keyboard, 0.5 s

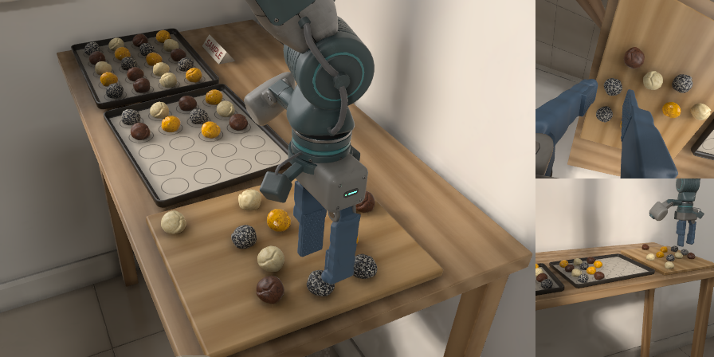R 56 488 519, -1 100 0, -49 0 87, 43. Camera 555, 0 59 80, 100 0 0

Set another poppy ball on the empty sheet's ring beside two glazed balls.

> d1 f35 s4
